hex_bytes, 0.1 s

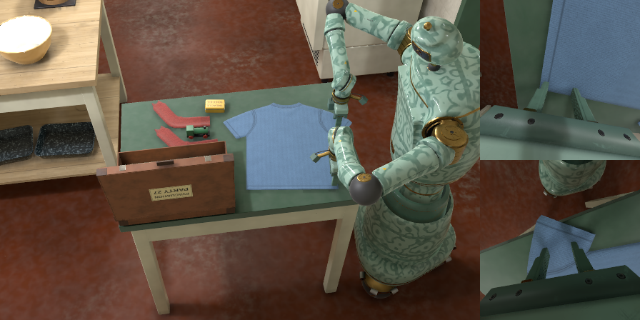R 354 1517 1457, 0 100 1, 0 1 -100, 43. L 311 1518 1180, 0 100 0, 1 0 100, 44. Base. Camera 1542, -1 77 64, 100 2 0

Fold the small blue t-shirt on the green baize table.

80880680E8008008009C08017F780E80080080099C800800800
